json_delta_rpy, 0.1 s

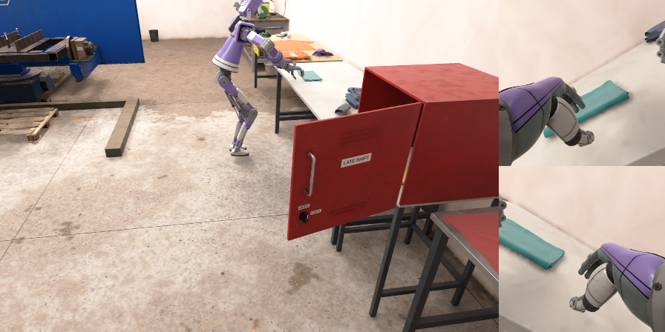R 499 -282 876, 43 11 -89, 90 0 44, 46, tips 15 16 124, 21 77 125, 4 78 125, -13 78 122. L 498 -73 878, 44 -11 -89, -90 0 -44, 47, tips 15 -16 124, 21 -77 125, 4 -78 125, -13 -78 122. Base. Camera -463 -3267 1742, 15 86 -50, 98 -17 0

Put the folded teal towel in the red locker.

{"base": {"forward": 8.1, "left": 15.6, "turn_left": 0.1}}
